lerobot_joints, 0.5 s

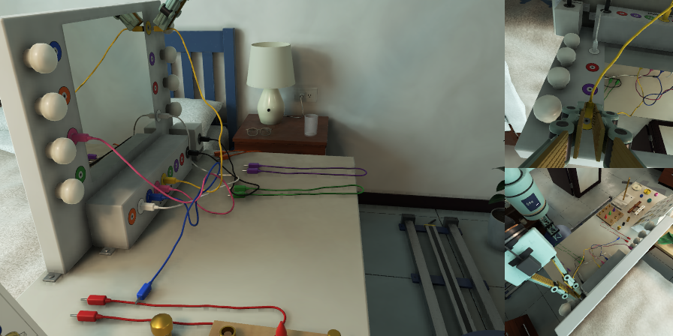R joints 12 40 106 -62 -8 53, 981 -153 402, 63 0 -78, 1 100 0, 12. Torso joints 327. Camera 585 869 479, 17 -90 -41, -98 -17 -2
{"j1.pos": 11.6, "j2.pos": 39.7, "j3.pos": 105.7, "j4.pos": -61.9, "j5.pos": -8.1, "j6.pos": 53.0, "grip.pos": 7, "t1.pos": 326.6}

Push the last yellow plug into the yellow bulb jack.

{"j1.pos": 11.6, "j2.pos": 39.9, "j3.pos": 105.2, "j4.pos": -65.1, "j5.pos": -7.9, "j6.pos": 56.1, "grip.pos": 0, "t1.pos": 326.6}
